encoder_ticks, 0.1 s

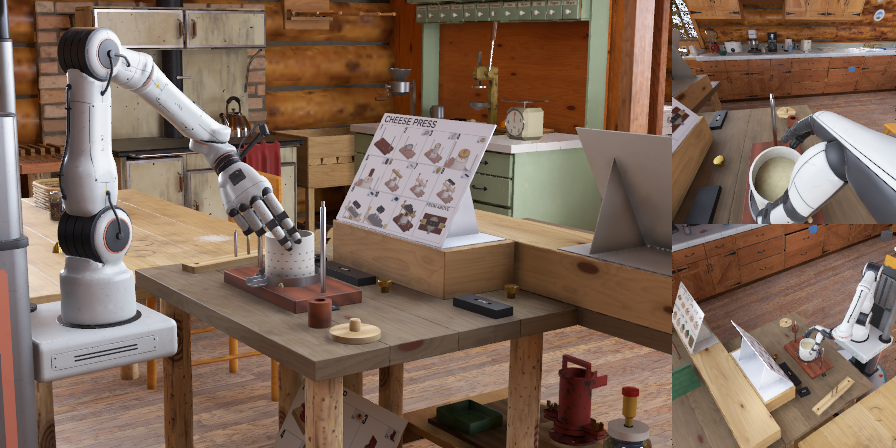R joints -21 -5 129 -76 91 145, 485 -60 137, 50 -26 -83, -47 -88 0, 121, tips 22 -5 177, 34 137 178, 8 138 178, -14 57 94, -31 55 84. Torso joints 393. Base. Camera -737 -1873 567, 59 79 -18, 80 -60 0
1808,1990,3517,1185,3085,3701,121,22,-5,177,34,137,178,8,138,178,-14,57,94,-31,55,84,393,0,0,2048

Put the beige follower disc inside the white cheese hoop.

1807,1969,3494,1175,3124,3653,122,22,-5,177,33,138,178,8,138,178,-14,57,93,-30,55,84,393,0,0,2048
